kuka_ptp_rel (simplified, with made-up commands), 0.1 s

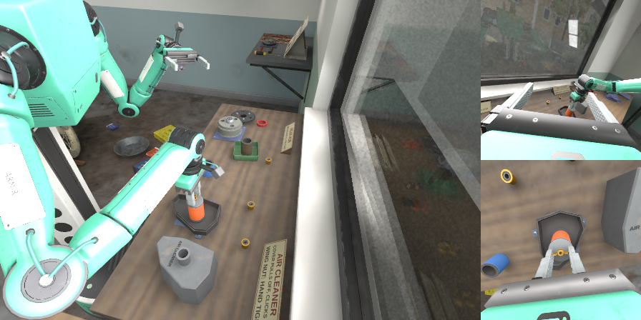R joints 29 51 -50 123 -125 98 81, 428 -251 838, -1 0 -100, -41 -91 0, 31. L joints 5 17 1 139 -103 67 -20, 448 105 1118, 44 -90 -7, -89 -44 14, 110. Torso joints 673. Camera 478 -768 1414, 13 75 -64, 99 -15 2

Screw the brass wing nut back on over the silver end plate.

R: PTP_REL {A1 -0.47, A2 -0.55, A3 0.91, A4 -0.02, A5 -0.27, A6 1.01, A7 5.60}
R: GRIP(24.9)
